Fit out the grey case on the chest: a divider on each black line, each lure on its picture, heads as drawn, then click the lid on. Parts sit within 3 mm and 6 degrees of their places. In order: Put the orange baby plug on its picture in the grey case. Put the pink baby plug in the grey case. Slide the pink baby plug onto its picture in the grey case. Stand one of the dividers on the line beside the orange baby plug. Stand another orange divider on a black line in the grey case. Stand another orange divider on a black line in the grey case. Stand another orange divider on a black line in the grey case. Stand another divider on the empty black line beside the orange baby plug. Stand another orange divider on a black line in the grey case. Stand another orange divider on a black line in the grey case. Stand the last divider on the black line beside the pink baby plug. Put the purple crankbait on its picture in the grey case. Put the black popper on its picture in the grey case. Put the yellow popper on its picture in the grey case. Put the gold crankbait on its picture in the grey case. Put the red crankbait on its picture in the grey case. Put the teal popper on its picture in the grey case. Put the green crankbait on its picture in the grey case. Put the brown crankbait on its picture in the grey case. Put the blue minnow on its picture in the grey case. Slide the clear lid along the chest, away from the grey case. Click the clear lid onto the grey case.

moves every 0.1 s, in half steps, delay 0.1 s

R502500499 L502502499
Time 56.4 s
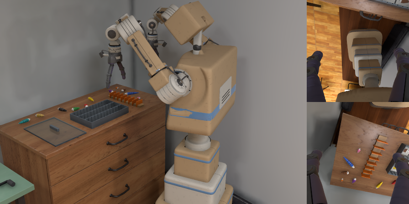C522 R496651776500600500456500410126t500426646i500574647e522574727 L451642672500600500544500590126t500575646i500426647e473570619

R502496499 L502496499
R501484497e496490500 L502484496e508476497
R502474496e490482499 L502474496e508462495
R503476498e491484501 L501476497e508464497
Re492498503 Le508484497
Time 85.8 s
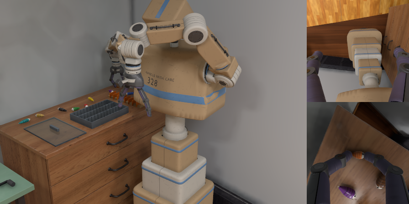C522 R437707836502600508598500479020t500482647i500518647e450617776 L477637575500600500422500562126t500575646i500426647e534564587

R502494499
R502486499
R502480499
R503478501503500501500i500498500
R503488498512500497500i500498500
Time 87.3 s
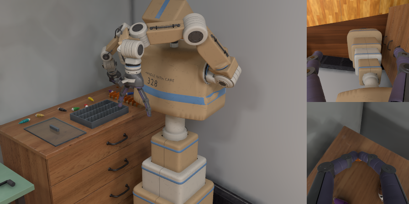C522 R437702835514577563598500479000t500493646i500507647e458606776 L477637575500600500422500562126t500575646i500426647e534564587

R502488499498500501500t500490500i500510500e495480496
R503486501488500503500t500484500i500517500e496470493
R504488502475500506500t500485500i500516501e507474496
R504490502469500507500
R502490503469500507500
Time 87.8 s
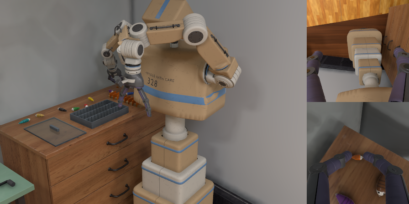C522 R437699835511586550598500479030t500476646i500523647e459600775 L477637575500600500422500562126t500575646i500426647e534564587

R504490502469500507500
R504490502469500507500
R504492502469500507500
R504492502469502507500
R503496501480502506500
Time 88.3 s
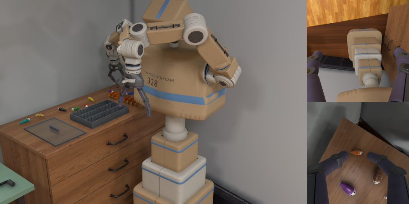C522 R438697835506596526598500478033t500475646i500524647e458601776 L477637575500600500422500562126t500575646i500426647e534564587

hold
R502500499
hold
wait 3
R504502500
hold
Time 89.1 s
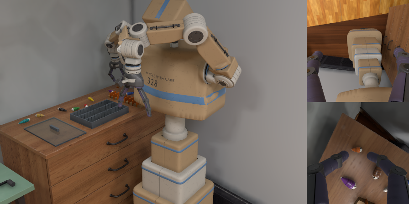C522 R437696835504598520598500478033t500475646i500524647e458602776 L477637575500600500422500562126t500575646i500426647e534564587

hold
R502500499
hold
R503512501496500500500
R500534504485500502500
R496544505482500504500
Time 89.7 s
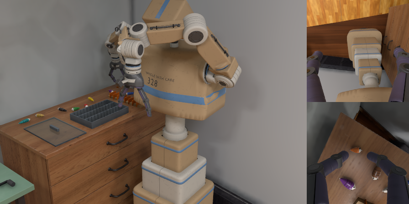C522 R438700835504599515597500478033t500475646i500524647e455607776 L477637575500600500422500562126t500575646i500426647e534564587

R495536503486500504500
R498524501
R500518500
R503512501500500500500
hold
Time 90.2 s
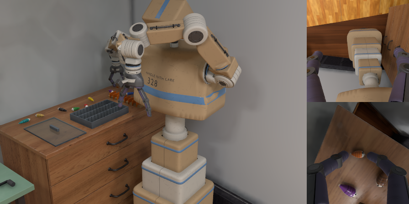C522 R437706835502600508597500478033t500475646i500524647e451616776 L477637575500600500422500562126t500575646i500426647e534564587

hold
hold
R502502499
R502504499
R502504499
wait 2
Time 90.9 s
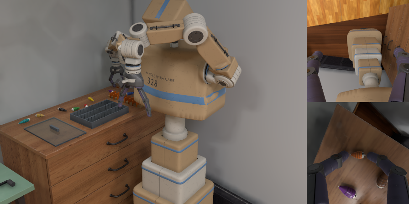C522 R437707835502600508597500478033t500475646i500524647e450617776 L477637575500600500422500562126t500575646i500426647e534564587

Rt500505500i500494500
hold
Rt500505500
Rt500505500i500494500
Rt500505500i500494500
Rt500502500i500496499
Rt500502499i500494498
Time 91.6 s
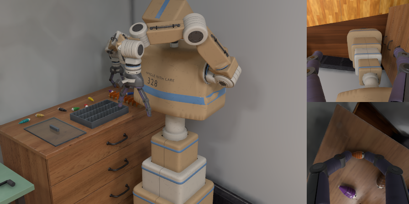C522 R437707835502600509597500478021t500481647i500519648e450616776 L477637575500600500422500562126t500575646i500426647e534564587

hold
Rt500503498i500495498
Ri500496498
hold
hold
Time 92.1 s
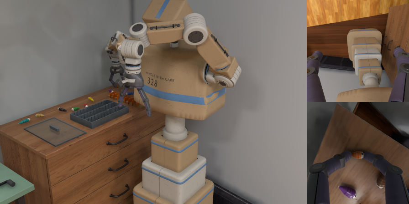C522 R437707835502600508597500478019t500481646i500517646e450617776 L477637575500600500422500562126t500575646i500426647e534564587

hold
Rt500502500
Ri500498500
hold
hold
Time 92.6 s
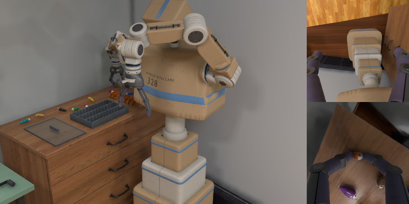C522 R437707835502600508597500478017t500483645i500516646e451617776 L477637575500600500422500562126t500575646i500426647e534564587

R502496499t500502499i500497499
R502490499
R503486501i500497499
R503480501
R502464499t500501500e501476497
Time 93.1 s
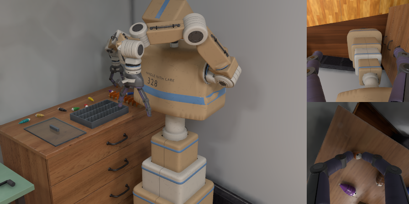C522 R437704835502600509598500478013t500484645i500514645e451614776 L477637575500600500422500562126t500575646i500426647e534564587

R502452499i500498500e503468498
R502468499t500501501i500498501e504478500
Rt500502501
Rt500502501i500498501
Rt500503501i500496501
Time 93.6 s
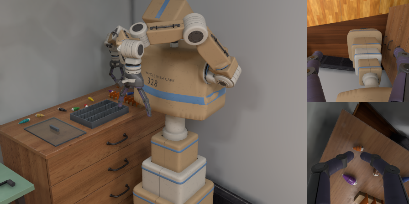C522 R437697835502600509597500478009t500486645i500512646e452609776 L477637575500600500422500562126t500575646i500426647e534564587

R502500499t500504500
Rt500504500i500495500
Rt500505500i500495500
Rt500504500
R502502499t500505500
